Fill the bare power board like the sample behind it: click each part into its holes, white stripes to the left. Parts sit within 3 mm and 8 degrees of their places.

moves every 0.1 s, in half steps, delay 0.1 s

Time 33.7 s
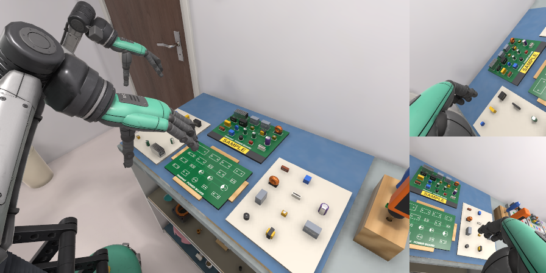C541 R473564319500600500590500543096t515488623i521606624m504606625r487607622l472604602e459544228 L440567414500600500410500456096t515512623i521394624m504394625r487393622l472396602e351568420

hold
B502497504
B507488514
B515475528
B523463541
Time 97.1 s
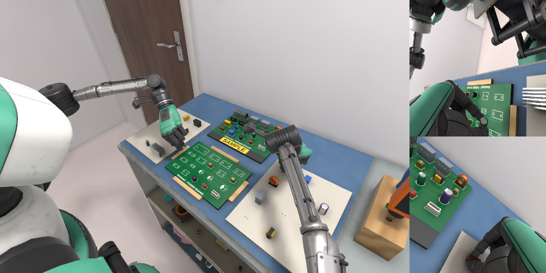C541 R552628358500600500569500573000t514537625i516555626m507545563r490543555l478542551e528587256 L465617384526597499494502600001t514466625i516443627m506456566r490458559l478459553e374573398

L486500546488460568500t501487496i502513496m500499499l500500499
L485504548482460567500t502486496i503515495m500499498r500500498
L485508548478460565500t502485496i503516495r500499498l500499498e567498491
L485512548475460563500t502484495i503517494m500500498e571506488
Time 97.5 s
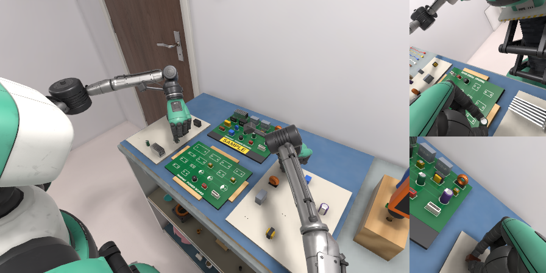C541 R552628358500600500569500573000t514537625i516555626m507545563r490543555l478542551e528587256 L460618394479597488464504593001t514466625i517443627m506455565r490458557l478459552e387571397

L486516546470460559500t502482494i502518493r500499499e571520484
L485524544470464552500t503482494
L488530532478474536500
L493530519487486521500
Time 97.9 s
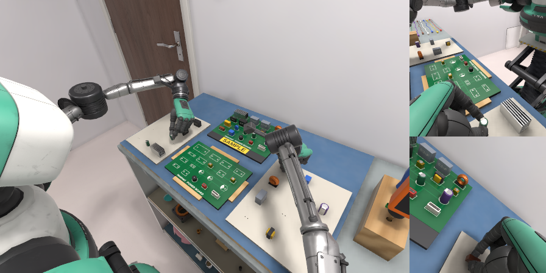C541 R552628358500600500569500573000t514537625i516555626m507545563r490543555l478542551e528587256 L456622401453579461441505580001t514466625i516443627m507455563r490457556l478458551e401577394

L496518507496494509500t503484495i503516495
Lt502488497i502512497
Lt502490497i502511497m500500501l501501501
Lr500501501
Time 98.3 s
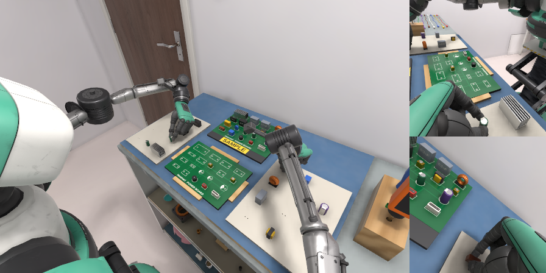C541 R552628358500600500569500573000t514537625i516555626m507545563r490543555l478542551e528587256 L456624402451576458438504579001t514466625i516443627m507455563r490457556l478458551e403579393

L500502500t502489497m500500502
L501504498500502500500i501508498r500501502l500500501
L504506497502504501500
L504506497
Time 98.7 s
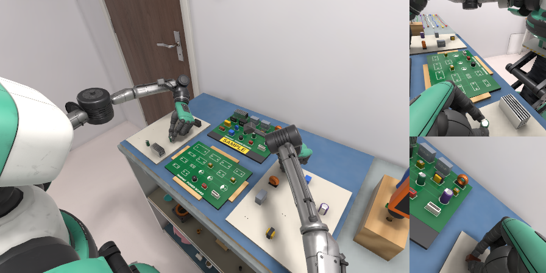C541 R552628358500600500569500573000t514537625i516555626m507545563r490543555l478542551e528587256 L456625402450576459439503580002t514468626i516445627m507455565r490458558l478459553e404579393

L501504498t503486496
L501504498
L500506500
L500506500t501487497i501510497
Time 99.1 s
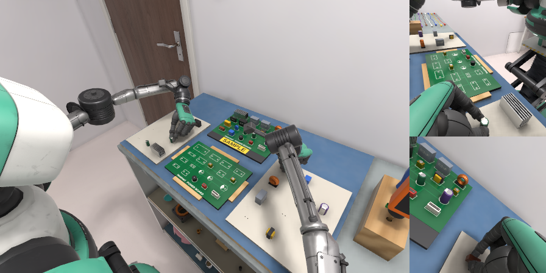C541 R552628358500600500569500573000t514537625i516555626m507545563r490543555l478542551e528587256 L456626402450576459440503580002t516467625i516444627m506455565r490458559l478459553e404580392

L500508500t501486496i502512496r500500499
Lt501485496i502513496m500500499l500500499
Lt501487496i502513496m500500498r500499498
Lt501488497i501511496m500500499
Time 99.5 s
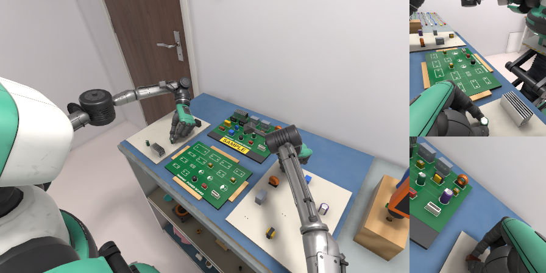C541 R552628358500600500569500573000t514537625i516555626m507545563r490543555l478542551e528587256 L456627402450576459440503580001t515466625i516443627m507455565r490458558l478459552e404580392

Lt501489497r499500500l501500500
Lt501492498i501508498m500500501r500500501
Lt500497499i500503499l500500501
L499500502t500501500i501500500m500500499r501500500l499500500
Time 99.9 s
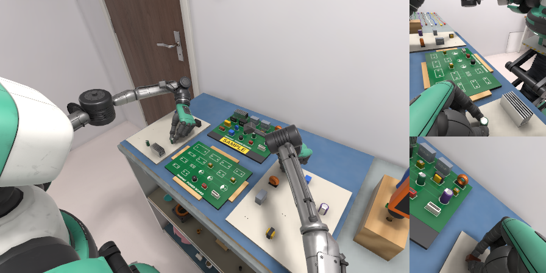C541 R552628358500600500569500573000t514537625i516555626m507545563r490543555l478542551e528587256 L456627402450576459440503580002t515466626i516442627m507455565r490457558l478459552e404580392

Lt500501500i500499500m500500499r500500499
L499502502t500501499i500497500
Lt500501499i499496500
L499500502t500504499i499492499m500500502r500501501l501500501
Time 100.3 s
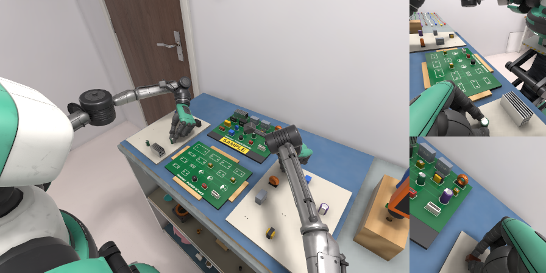C541 R552628358500600500569500573000t514537625i516555626m507545563r490543555l478542551e528587256 L456627402450576459440503580004t515469625i516443627m507455564r490458557l477459552e405580392

L499488502t500508499i498485497m500501505r500500503l500500503
L500476500t500506500i499488496m500501504r500501504l501502505
L500462500t500502500i499494499m500502505l500501503
L501456498t500498500i500501501m500502504r500503504
